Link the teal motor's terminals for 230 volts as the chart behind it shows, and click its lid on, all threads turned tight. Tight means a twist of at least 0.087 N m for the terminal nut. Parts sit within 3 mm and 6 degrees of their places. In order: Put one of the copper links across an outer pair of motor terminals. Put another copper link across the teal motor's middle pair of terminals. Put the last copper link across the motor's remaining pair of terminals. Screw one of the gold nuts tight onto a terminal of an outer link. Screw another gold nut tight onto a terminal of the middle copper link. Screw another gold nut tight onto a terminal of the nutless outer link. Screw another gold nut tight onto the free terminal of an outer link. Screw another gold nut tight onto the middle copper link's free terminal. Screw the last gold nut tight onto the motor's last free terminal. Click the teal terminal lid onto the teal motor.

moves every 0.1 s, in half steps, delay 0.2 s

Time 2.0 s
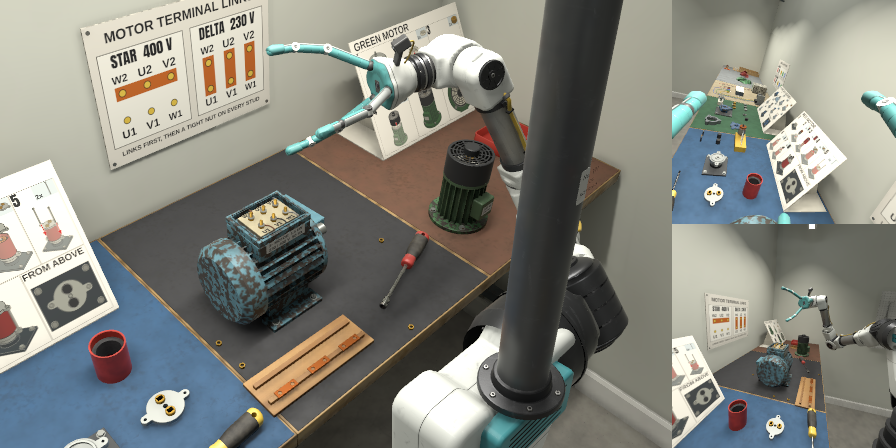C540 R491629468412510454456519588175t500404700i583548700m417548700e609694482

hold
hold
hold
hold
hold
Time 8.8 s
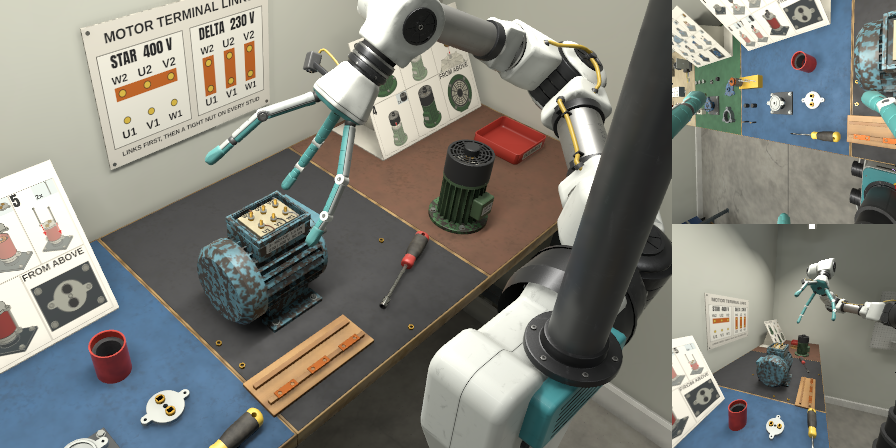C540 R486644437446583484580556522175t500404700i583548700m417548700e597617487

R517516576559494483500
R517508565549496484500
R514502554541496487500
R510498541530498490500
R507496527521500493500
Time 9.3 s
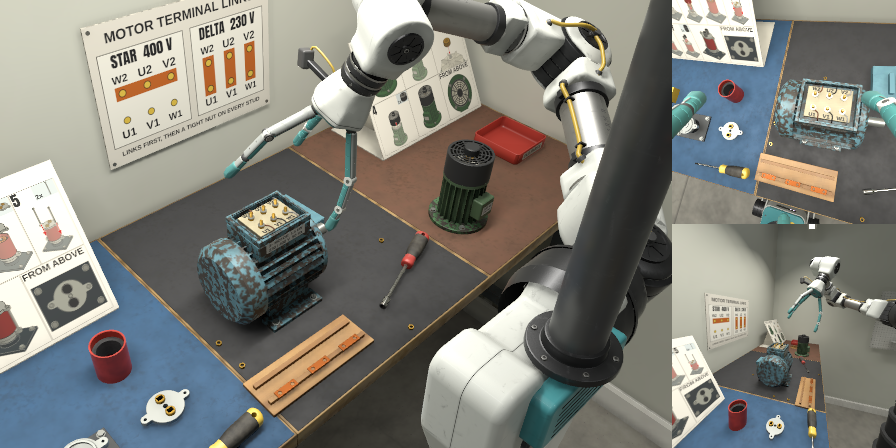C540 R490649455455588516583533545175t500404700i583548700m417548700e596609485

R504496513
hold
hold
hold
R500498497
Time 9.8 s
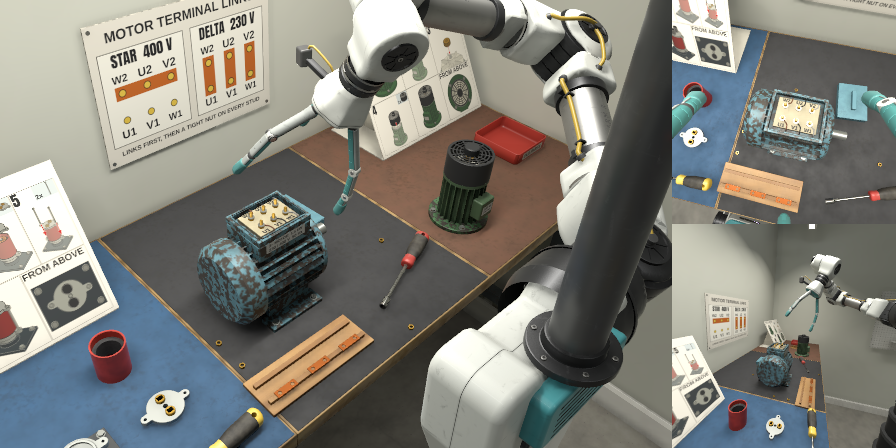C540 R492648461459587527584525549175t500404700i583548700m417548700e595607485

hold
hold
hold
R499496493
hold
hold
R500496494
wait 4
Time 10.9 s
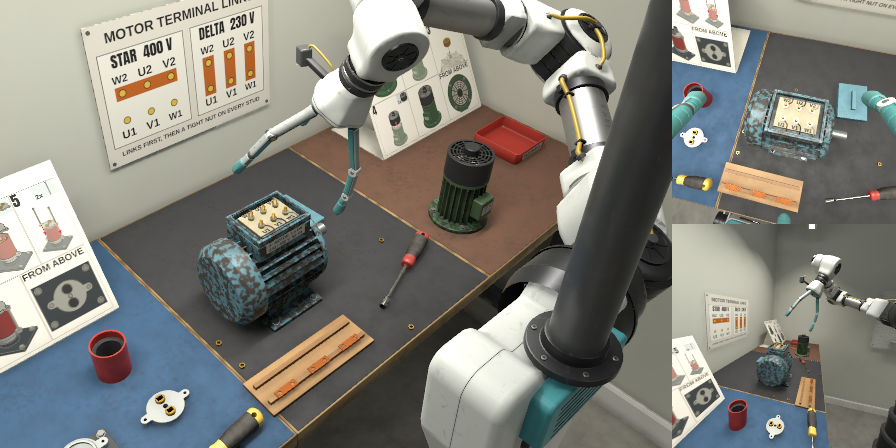C540 R492648461459587527584525549175t500404700i583548700m417548700e595607485

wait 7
R500492497t500502500i499499500m501499500
R500488494t500507500i494496500m506496500
R501482490496508499500t500512500i490494500m510494500
R504484484489518497500t500511500i490495500m510495500
R507496476480530497500t500511500i490495500m510495500
R510512467475538497500t500511500i490495500m510495500
R511528460472546494500t500511500i491494500m509494500e483498500
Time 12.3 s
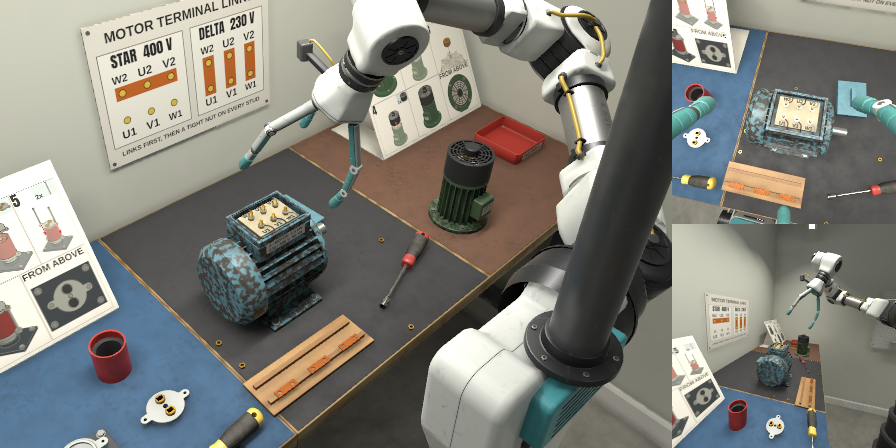C540 R492646459461589526587526542152t500418700i571541700m429541700e593605484

R513542456470550493500t500511500i491494500m509494500
R513552453472552492500t500511500i490494500m509494500
R517562452473552490500t500511500i490495500m510495500
R517566452476552490500t500511500i490495500m510495500
R515570453476552490500t500511500i490494500m510495500
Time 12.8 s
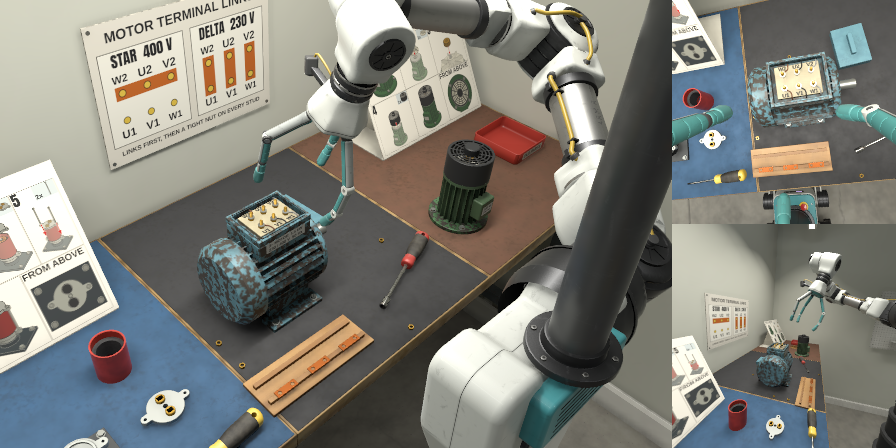C540 R496654451473595518596527504115t500437700i555532700m444532700e587606484

R514572455479550490500t500511500i490494500m510494500
R514576458480548489500t500512500i490494500m510494500
R514576458483546489500t500512489i490494491m510494493
R513578459484544487500t500512478i490494481m510494482e480530506
R514578460486542489500t500512471i490494471m510494472e480532503
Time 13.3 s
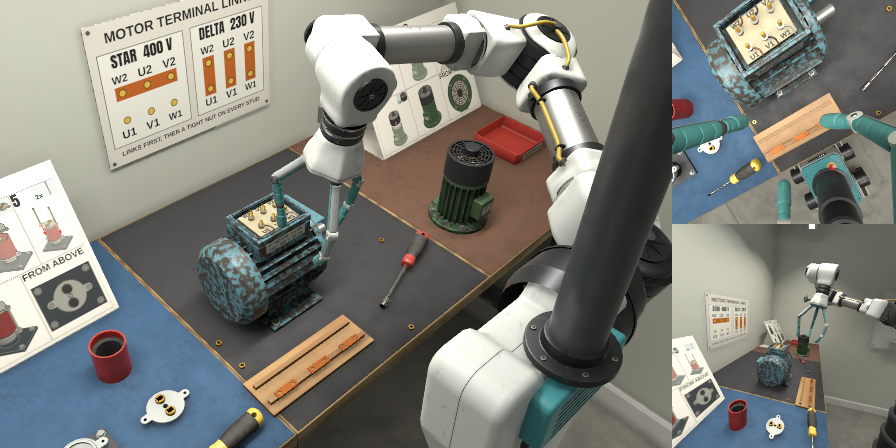C540 R500671441486599509592517463077t500456699i539523699m460523699e581611485

R513578462487542487500t500511480i491495478m509495476e479532504
R511580466489538489500t500511491i491495488m509495487
R508582469491534489500t500504499i497498499m502498499
R507584473494526492500t500505497i494496497m506496497
R507584479497518494500t500503499i498499499m502499499
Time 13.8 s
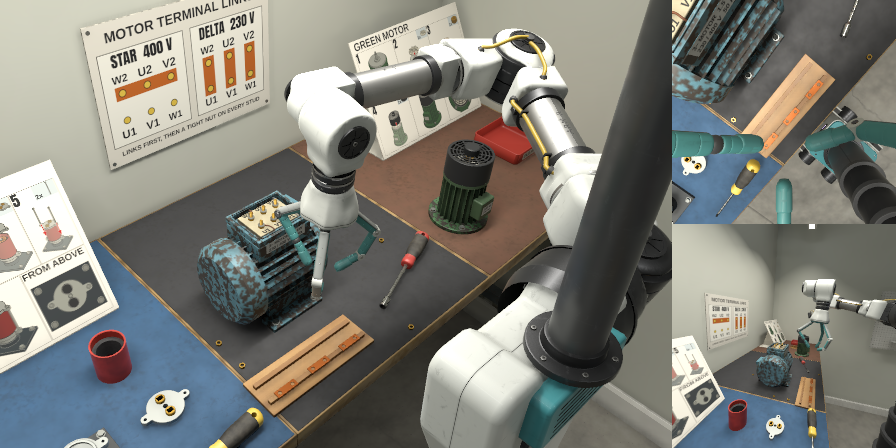C540 R504689433497600502576504436037t500476668i522513668m478513668e575619486

R506586486t500503499i496498498m505498498
R504588490t500508496i490495495m510494495
R501588496t500501500i499499500m501499500
R500588497t500497502i502501502m498501502e503544503
R500584497e500542500
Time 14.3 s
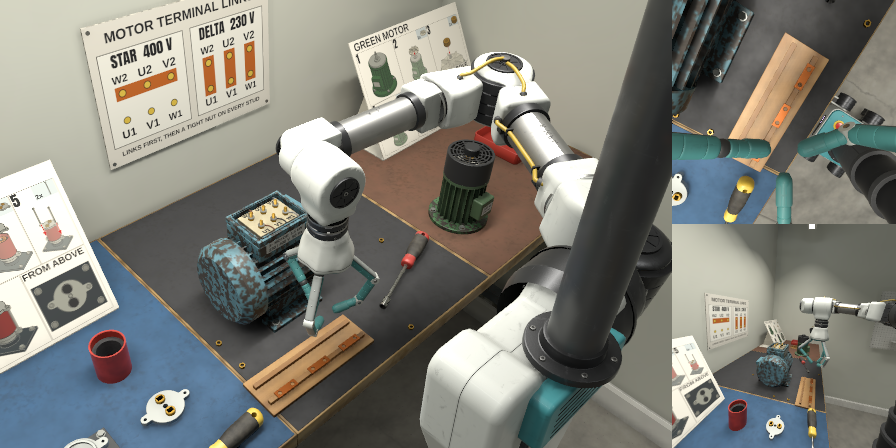C540 R505708429500600500569500428018t500484664i513508664m487508664e572629486

R500580497e500540500
R500568497e503536500
R500554497
R500538497
R500526497
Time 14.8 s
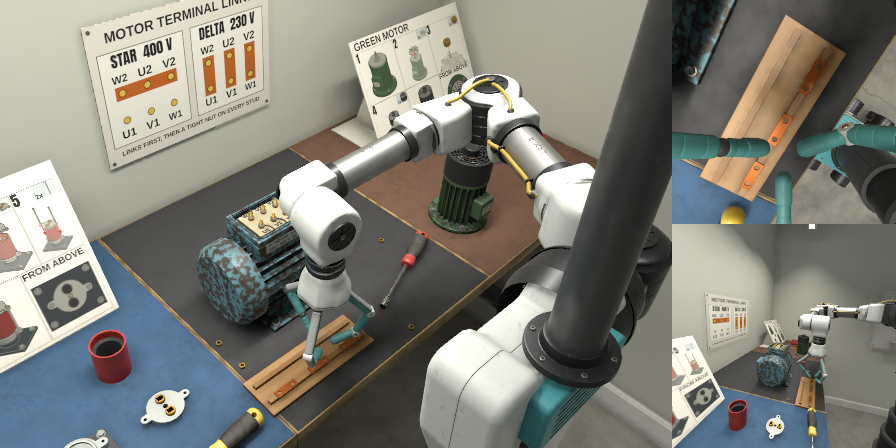C540 R505727429500600500569500428027t500479667i517510667m483510667e570637486

R500514497
hold
hold
hold
R499512499
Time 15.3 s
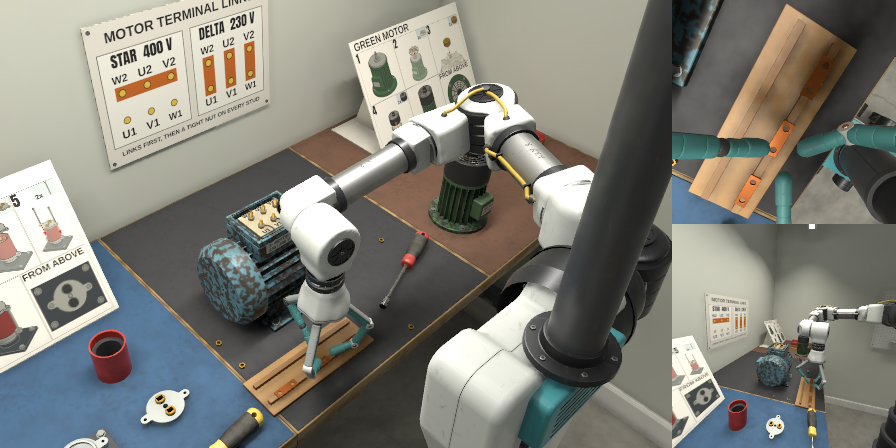C540 R505731429500600500569500428027t500479667i517510667m483510667e570639486

R499524499500502503500
R500534497
R500536497
R500532497
R499526499
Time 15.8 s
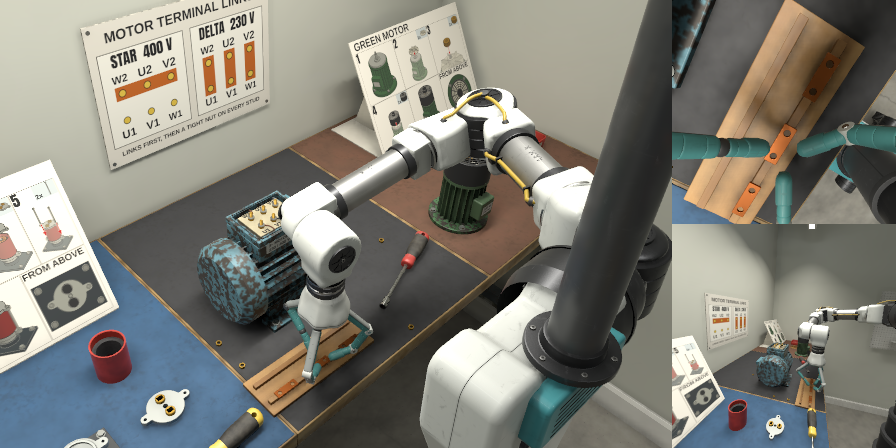C540 R505736429499600500569501428027t500479667i517510667m483510667e571642486

R500514497
hold
R500500497
Rt500502500i498499500m502499500
Rt500504500i496498500m504498500
Rt500504500m504498500
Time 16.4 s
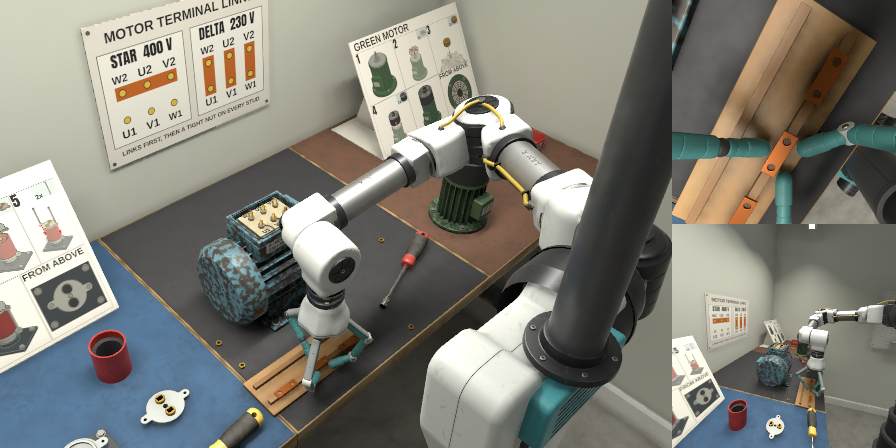C540 R505739429499600500569501427027t500479667i517510667m483510667e570644485

Rt500504500i496498500m504498500
Rt500500501i496498500m504498500
Rt500499500m504497500
Ri496497500m504497500
Rm500499500
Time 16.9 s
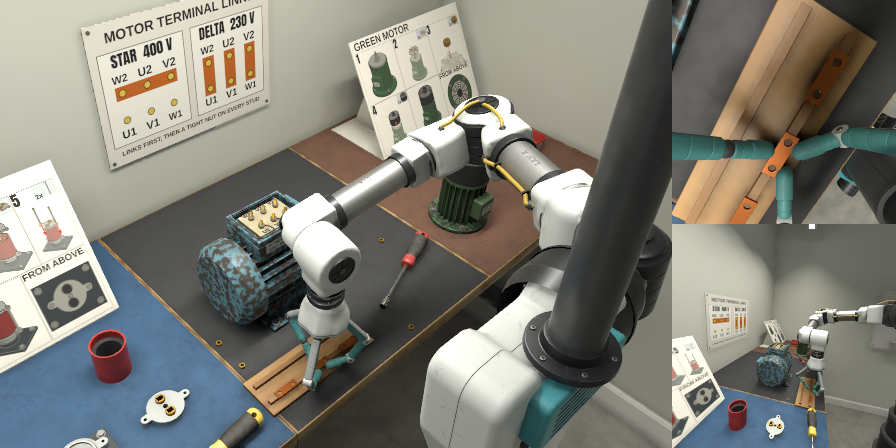C540 R505739429499600500569501427017t500483668i511507667m488507668e570644485

Ri496497501
Ri496497500
Ri496497500
Rt500502499i499498498m502499499
Rt500505497i497497497m505497497
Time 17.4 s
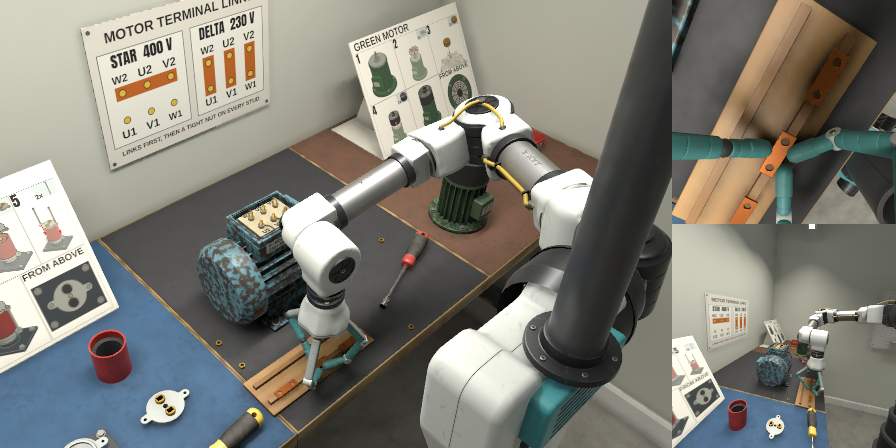C540 R505739429499600500569501427014t500481668i507505668m489506668e570644485

Rm505497497
Ri496497497
Rt500504499i497497498
hold
Rm502499500
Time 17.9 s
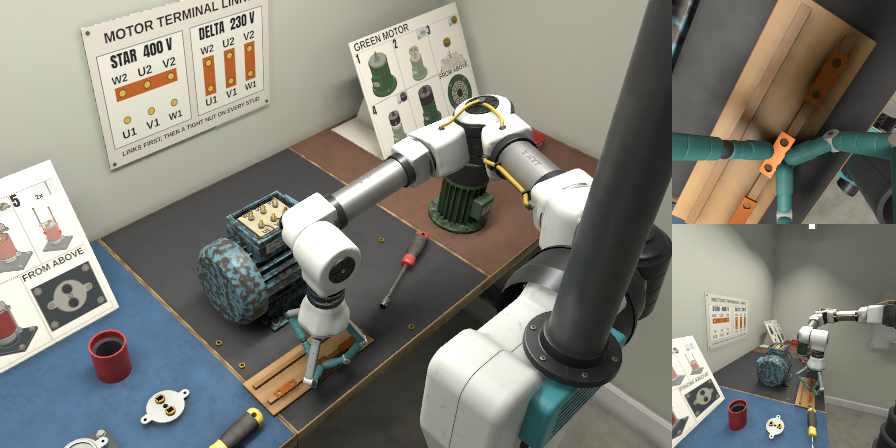C540 R505739429499600500569501427007t500484665i505504666m494504665e570644485

hold
hold
R500492497t500503499i497496498
R500482497
R501464496
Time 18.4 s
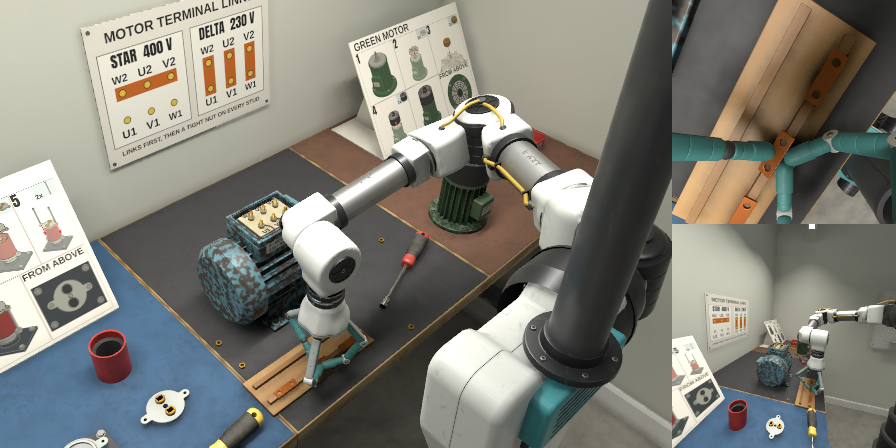C540 R505739429499600500569501427006t500485666i505504666m494504665e571644485

R501446493500496500500
R497414500500478500500e509446506
R487386513499456501500
R475368534499436501500
R463364551497424503500
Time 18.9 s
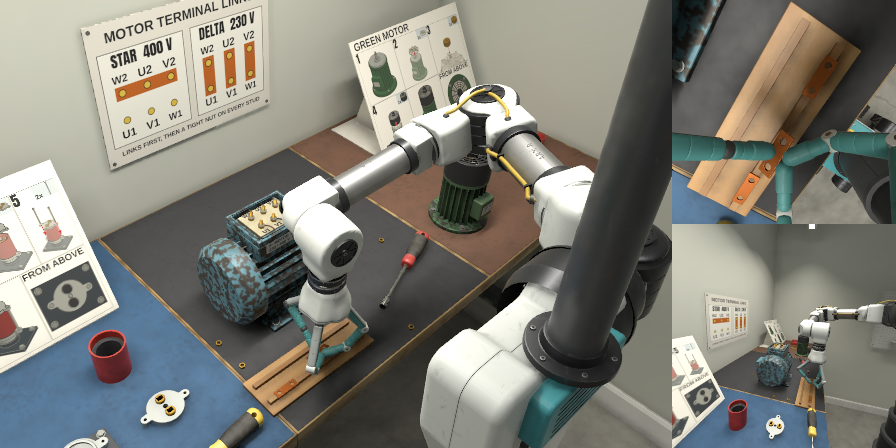C540 R504725430498600500577501436006t500484666i504503666m494504665e572636486

R452368568499418504500
R445376578499414504500
R441384585500410506500
R437392592500406506500
R432402599500402508500
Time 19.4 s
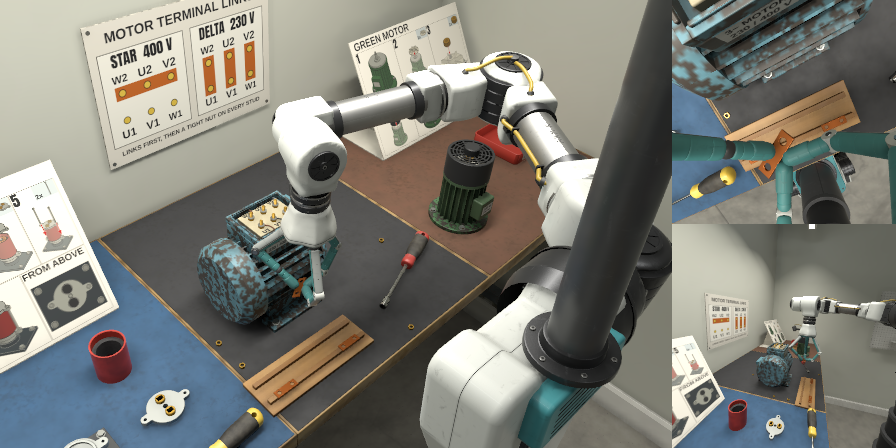C540 R494698445497600497600503491006t500484666i504503666m494504665e576624487

R430416605501400510500e483478494
R430450608501402510500
R434484601503410508500
R452518571503438506500
R473532538503468506500
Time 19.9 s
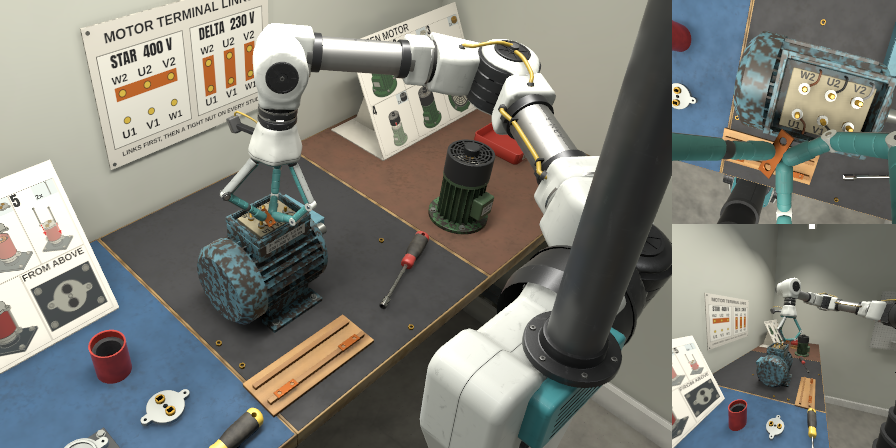C540 R479683467494600493580509559006t500484666i504503666m494504665e570621485

R492526511
R499512501
hold
R499500496
hold
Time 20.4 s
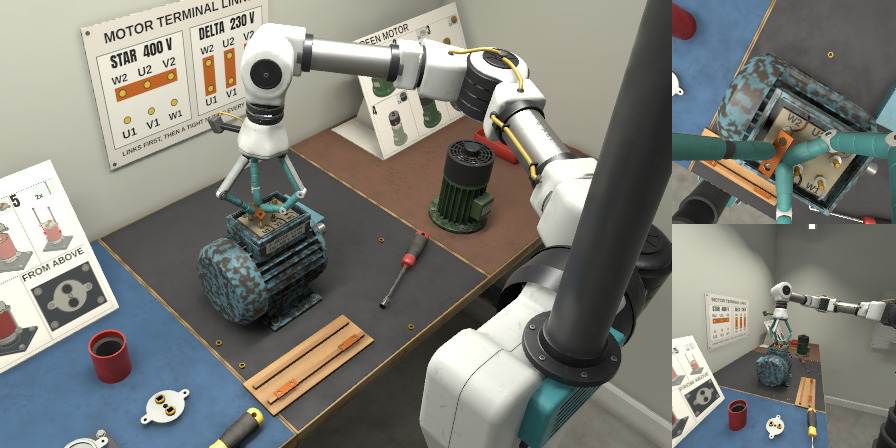C540 R475688473493599493571510570006t500484666i504503666m494504665e569624485

hold
hold
R499504499504500501500
R499510501508500503500
R499516501508500503500
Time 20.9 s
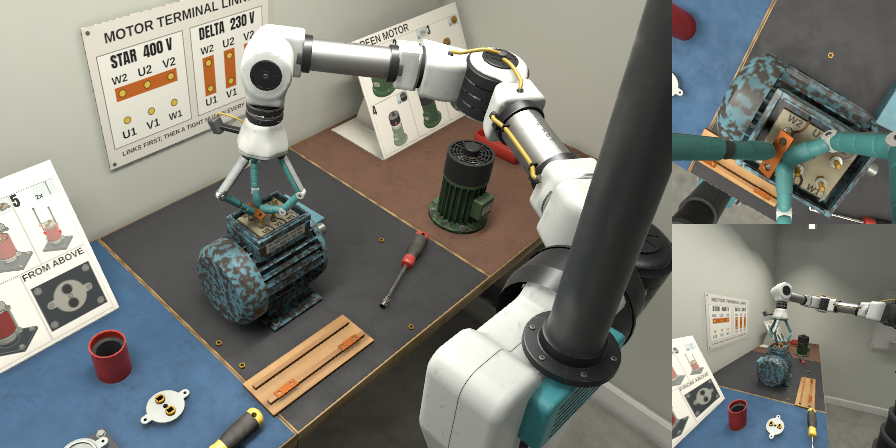C540 R475688473493599493571510570006t500484666i504503666m494504665e569624485

R500516500507500501500
R500516497
R500514497
Ri497498499m502499500
Rt500503500
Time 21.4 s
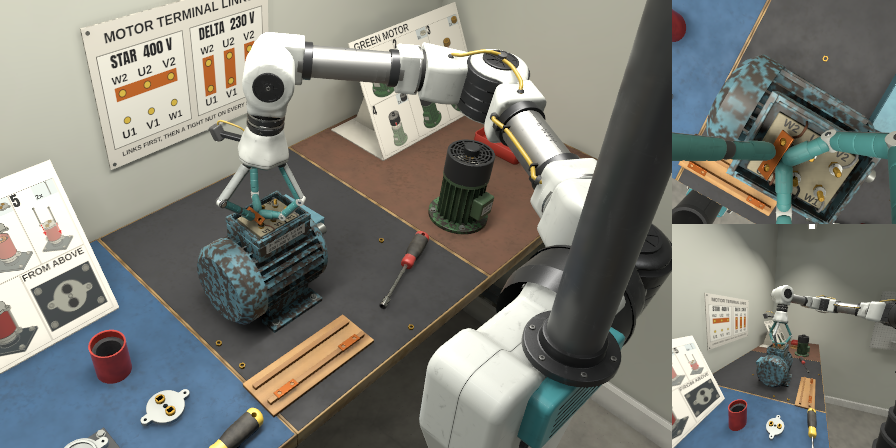C540 R475691473491600498571508570004t500486666i504502666m494503665e569625486

Ri497499499
Rm503499499
hold
hold
Rt500502499i498499498m501500499
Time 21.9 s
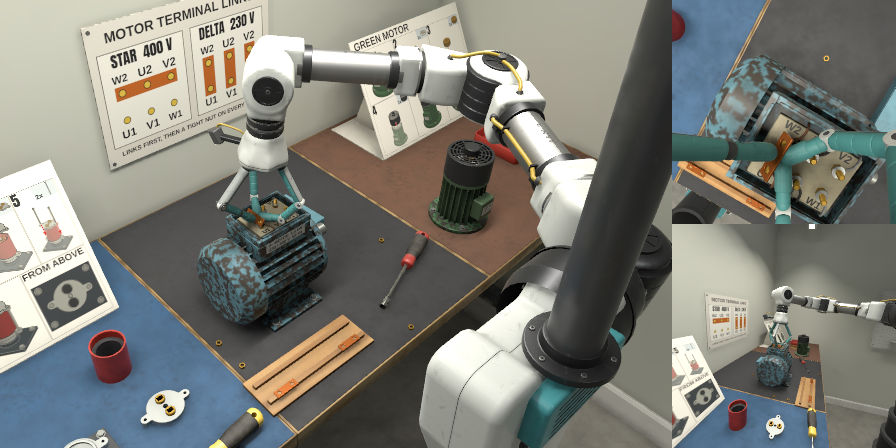C540 R475692473491600498571508570003t500486666i504501666m494502666e569625485

Rt500499500i503502500m497502500
Rt500497501i509506501m493505502
Ri510507501m492506502
Rt500498501
Rt500499501
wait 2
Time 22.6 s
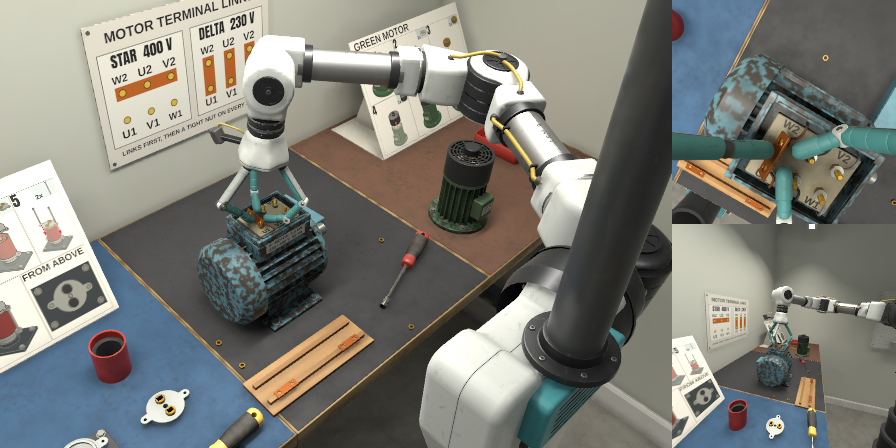C540 R475692474491600498571508570020t500483667i514509667m486508667e569625486

hold
R500496497506500494500
R500494497511500489500
R500492494516500484500
R501490496516500484500t500501500
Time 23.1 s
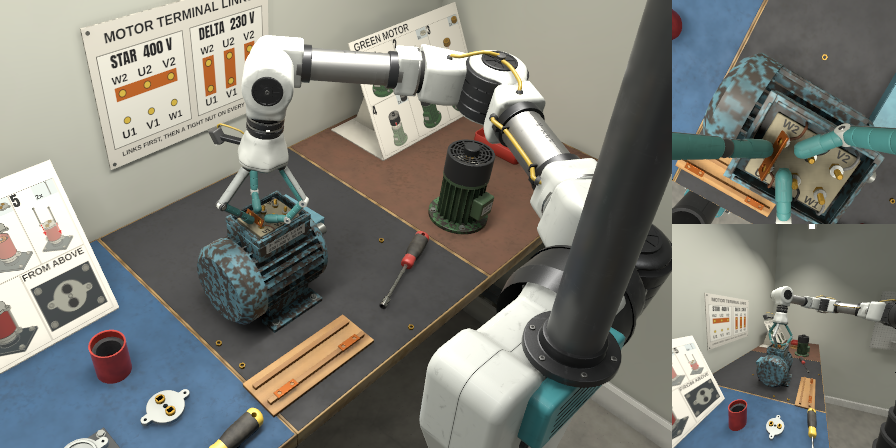C540 R475692474494600500571504570021t500482668i514509667m485508667e567624485

R501490496516500484500
R503490497516500484500
R503492497511500489500
R503492500
R504492501
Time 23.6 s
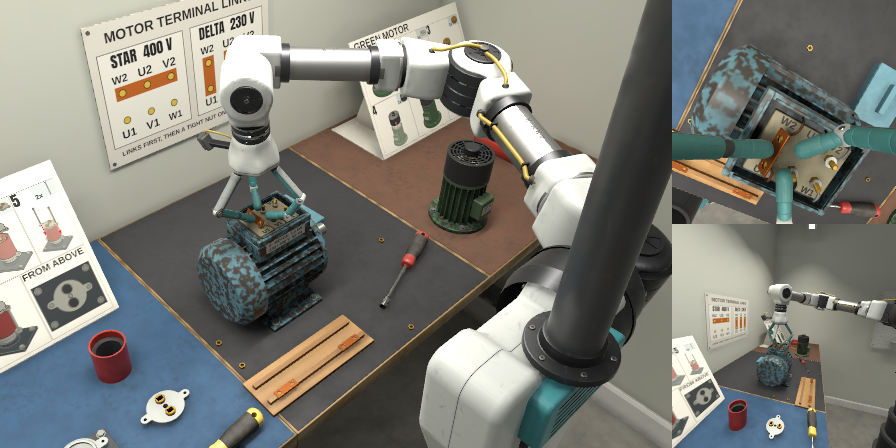C540 R476691474505599511570488570021t500483668i514509667m486509667e560619482

R504494501
R503496500
hold
Rt500501499
hold
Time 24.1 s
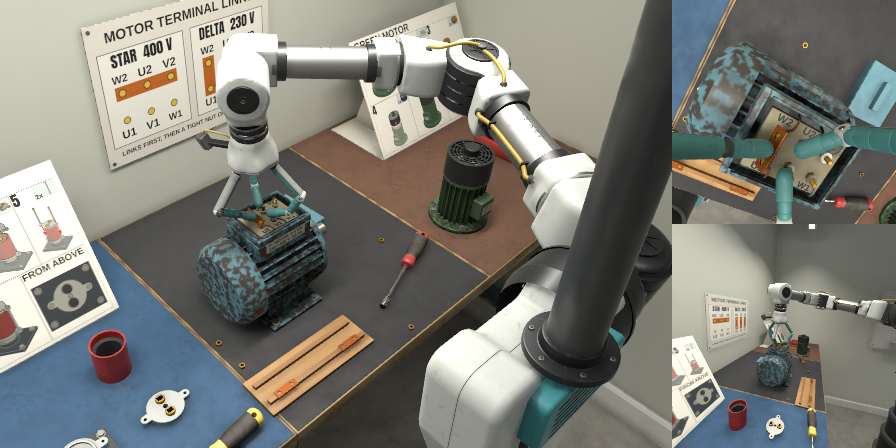C540 R477690475506599512570487570021t500482668i514509667m486509667e560619482

hold
hold
R503496500
R504494501
R506494503t500502499
R506496503
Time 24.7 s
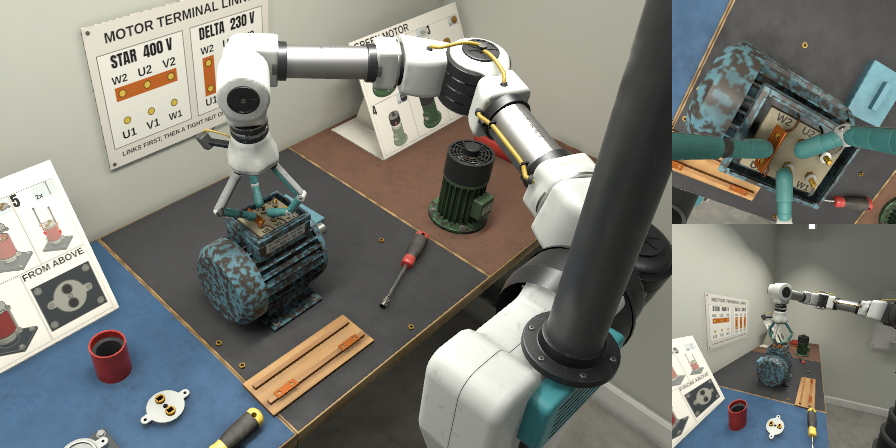C540 R477689475506599512570487570022t500482668i514509667m486509667e560619482

hold
hold
Rt500499501
hold
hold
R500484497t500497500i503501500m497501500
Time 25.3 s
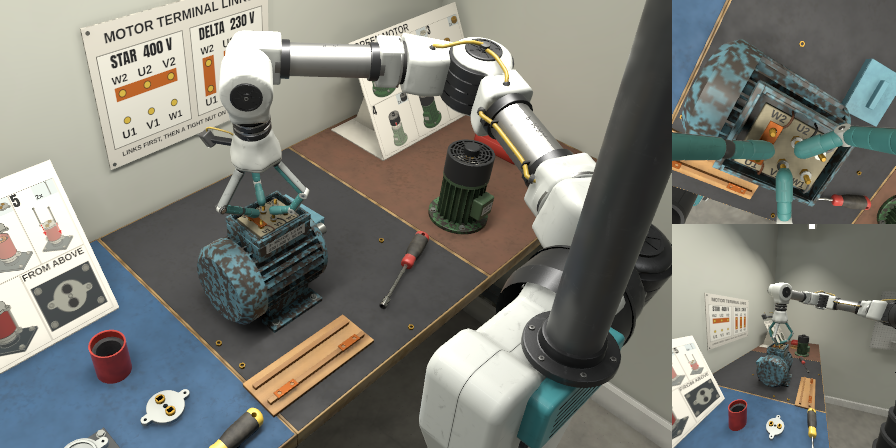C540 R478689476506599512570487570021t500483668i514509667m486509667e561619483

R501468493500496500500t500496500
R504452476499480499500
R510450453494460497500t500499500m499501500
R515468419491432494500
R521496391489410494500e508502503
R525526373487398493500
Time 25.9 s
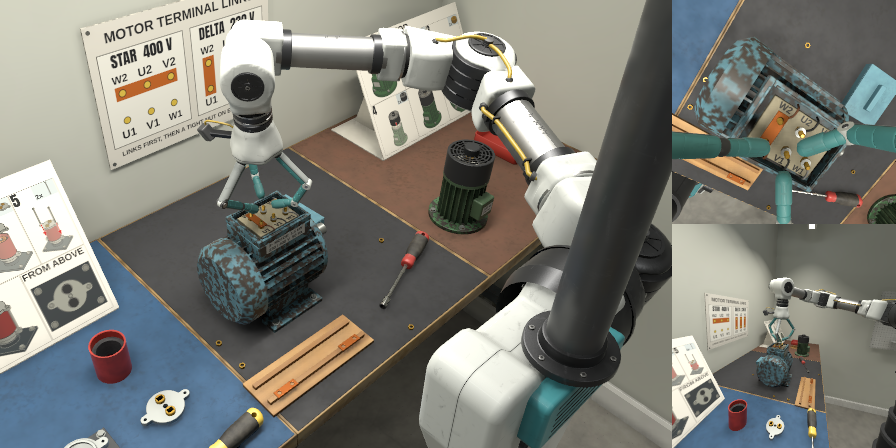C540 R479682471505599511559488580028t500479668i517510667m483510668e562615482

R526546368487398496500
R528564370487402496500
R526576374489406497500
R525588384490414499500
R522598392489420500500
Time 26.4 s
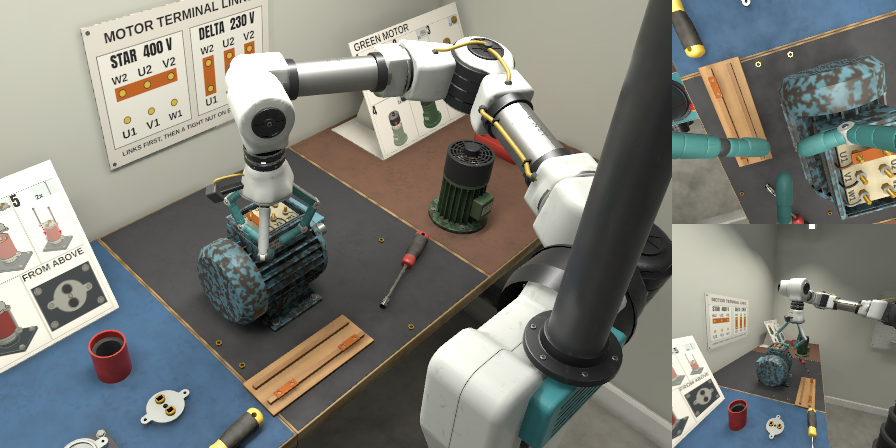C540 R484690445502600506489495599028t500479668i517510667m482510668e560622482

R521608402492428500500
R517616415493438501500e476566493
R512622433496456501500
R510618453496472501500
R506596472
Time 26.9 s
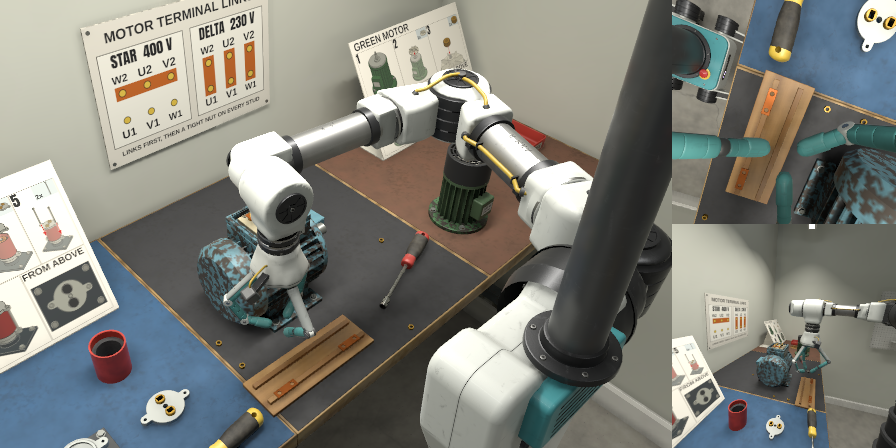C540 R489713423501600501437500578028t500479668i517510667m482510668e553635481

R504566484
R501534493
hold
R499502499
hold
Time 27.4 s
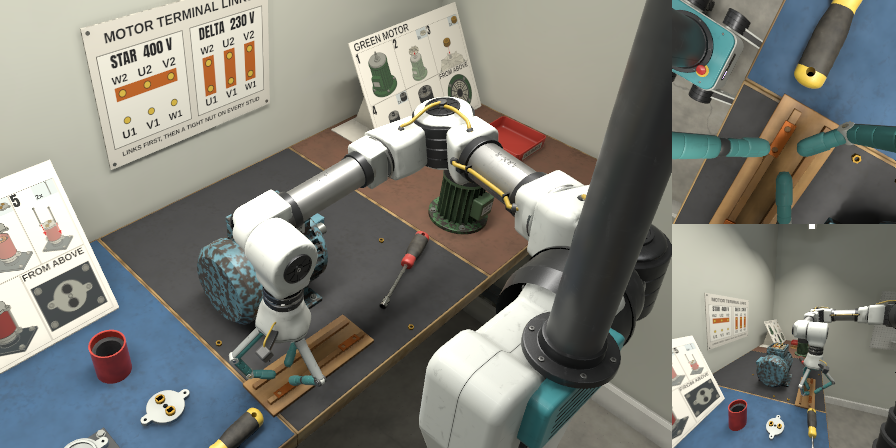C540 R490730418500600499431501572028t500479668i517510667m482510668e552644480

hold
R499512499
R499524499503500500500
R499534499
R499536499
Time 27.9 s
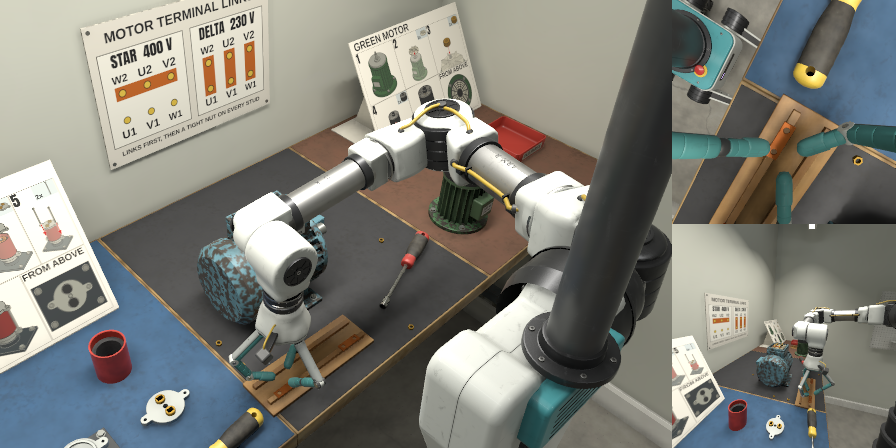C540 R490732418500600500431501572028t500479668i517510667m482510668e552645479

R500532500
R501526499
hold
R500506497
hold
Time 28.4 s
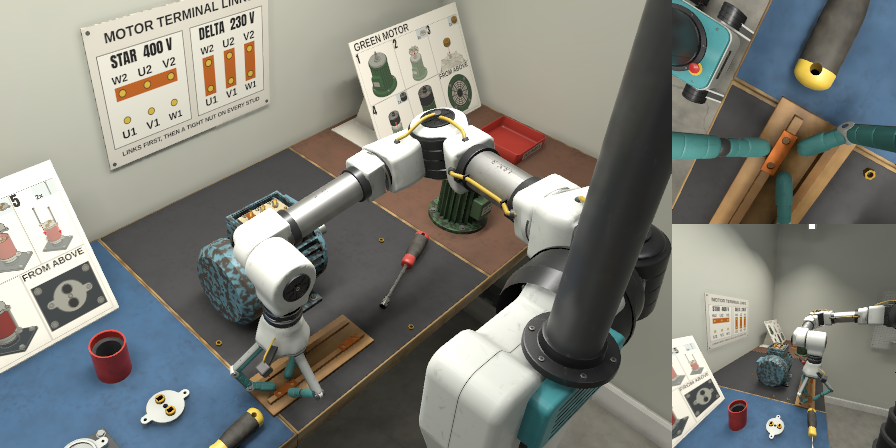C540 R490739418500600500431500572028t500479668i517510667m482510668e552648479

Rt500503500i498499500m502498500
Rt500505500i496498500m504497500
Rt500505500i496498500m504497500
Rt500505500i496498500m505498500
Rt500500499i496497500m501500500
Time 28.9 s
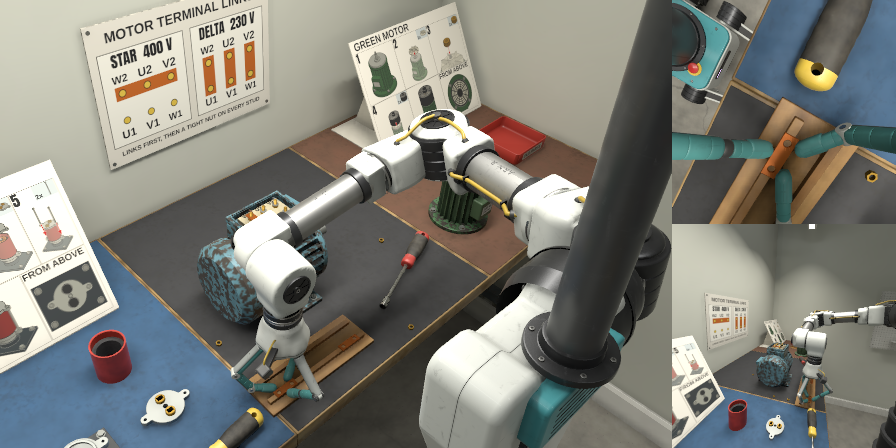C540 R490739419500600500431500572020t500484668i514508667m486508668e552648479

Rt500499499i496497500
Ri496497500m499500500
Ri500499499m501499499
Rt500504498i498498498m504497498
Rt500506497i497497497m505496497
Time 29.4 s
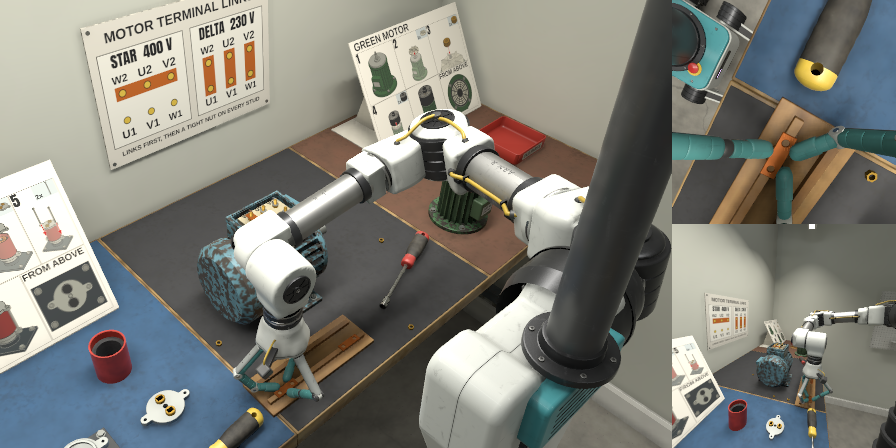C540 R490739419500600500431500572017t500482668i511506667m487508667e552648479

Rt500505498i496497498m504497498
hold
hold
R499492499m502498499
R499482499
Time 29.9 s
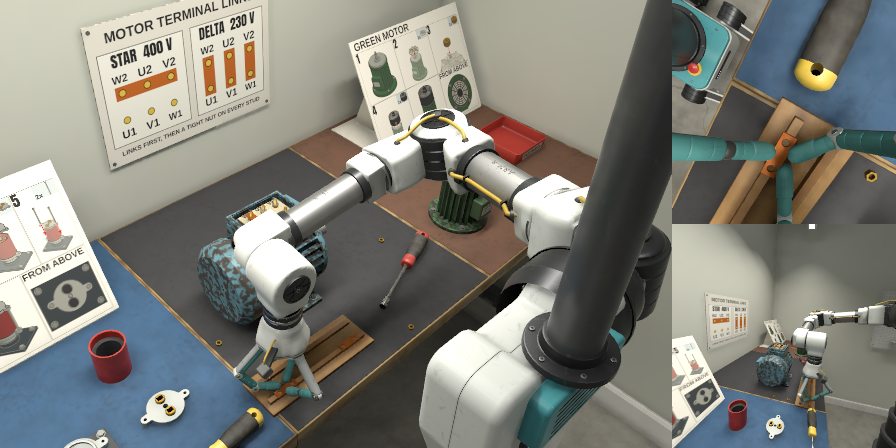C540 R490739419500600500431500572012t500485666i508506666m490506666e552648479

R499468499t500503499i497498499m503498499
R500452500500502500500
R500424508500510500500
R497398520499522501500
R494376537497538503500
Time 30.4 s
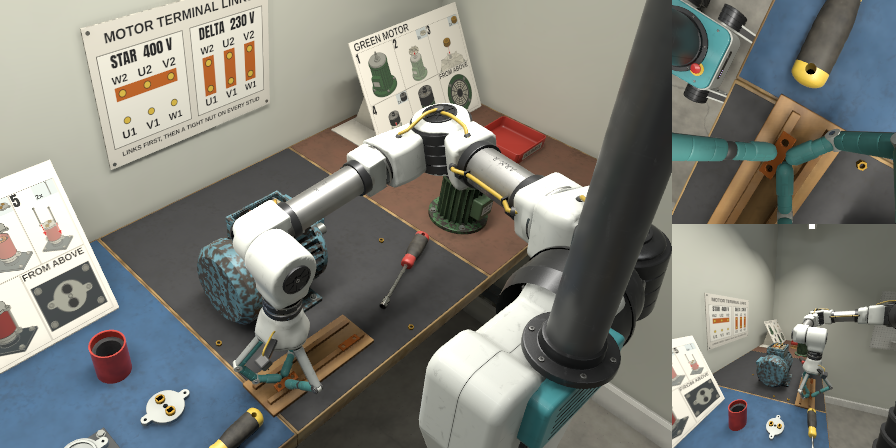C540 R490731419500600500432500574008t500486666i506505666m493505665e552644480

R492370554497550503500e547434521
R490372569494562503500e558436521
R488378581494568503500
R486384593492574503500
R485392600492578503500
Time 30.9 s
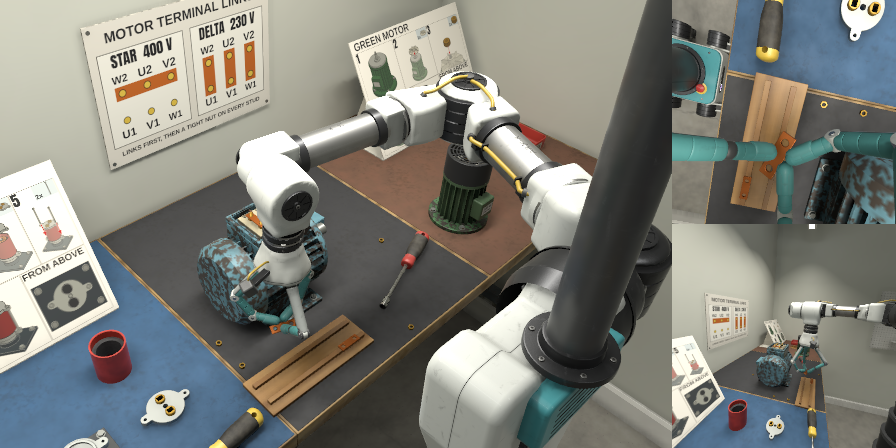C540 R487705432497600497465501594007t500486666i506505665m493505665e562630484

R485402609490584501500
R483412616490588501500
R483426625489594500500
R481442630487596499500
R482478623487590499500
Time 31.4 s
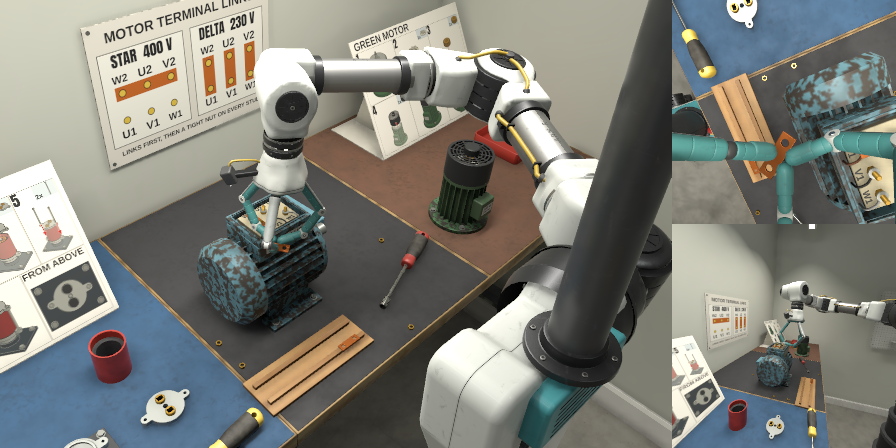C540 R483684456493599492528509596007t500486666i506505665m493505665e573623486

R483514610487578499500e518510504
R489536574493550499500
R494540537
R497526508
hold
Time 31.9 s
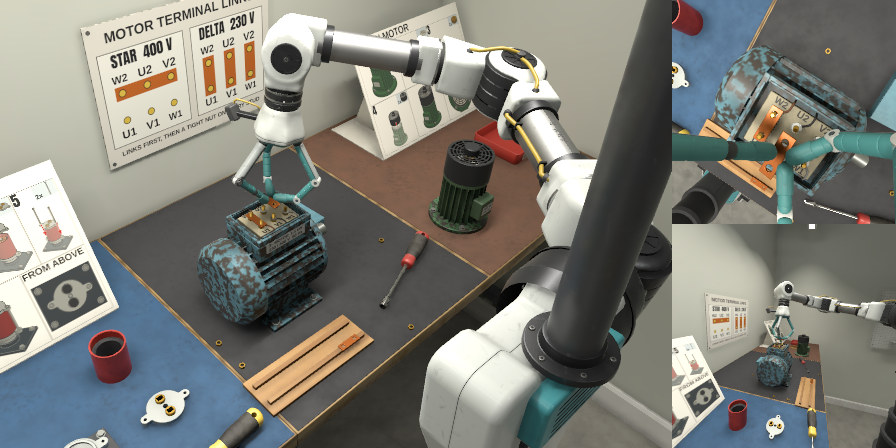C540 R480686477489599488570516569007t500486666i506505665m493505665e576624487

R500502497501500501500
hold
hold
R500504497503500503500
R497510497503498503500
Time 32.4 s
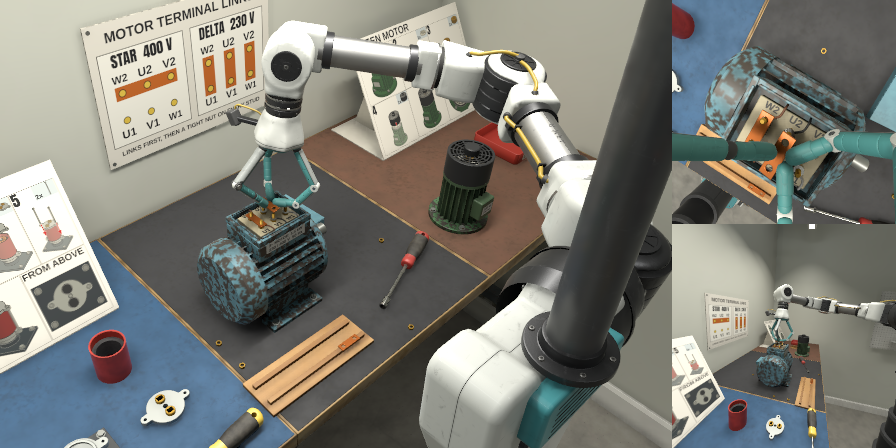C540 R480687477489599489571516569007t500486666i506505665m493505665e576625487

R499518499503498503500
R499518499503498503500
R499518499
R500514497
R499510496
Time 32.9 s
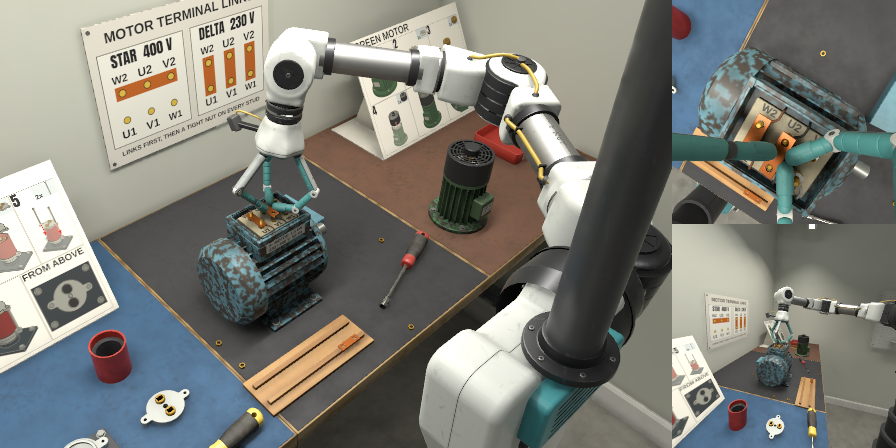C540 R479691478487599491570516570007t500486666i506505665m493505665e578627487

hold
hold
Rt500504499i499497500m501498500
Rt500502499i501499500m499499500
Rt500499500i505501501m495501501
Rt500497501i508503502m493503502
